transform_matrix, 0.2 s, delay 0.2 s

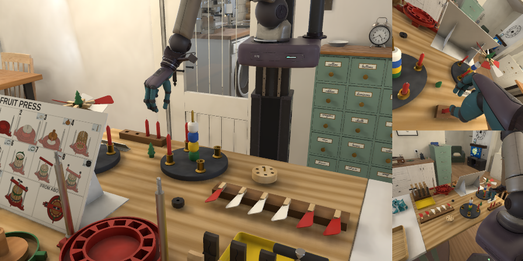R 331 -338 155, 0 0 -100, 86 -51 0, 28, tips 15 25 124, 24 68 125, 6 69 125, -10 40 66, -21 39 59. Base. Camera 1442 183 537, -88 -31 -36, -32 95 -3
matrix: 0.511 0.860 0.002 0.331 0.860 -0.511 -0.003 -0.338 -0.001 0.003 -1.000 0.155; gripper: 0.028; thumb: 0.015 0.025 0.124; index: 0.024 0.068 0.125; middle: 0.006 0.069 0.125; ring: -0.010 0.040 0.066; little: -0.021 0.039 0.059
base: 0.000 0.000 0.000

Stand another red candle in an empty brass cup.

matrix: 0.681 0.732 -0.001 0.303 0.732 -0.681 0.000 -0.408 -0.001 0.000 -1.000 0.118; index: 0.024 0.068 0.126; middle: 0.006 0.068 0.125
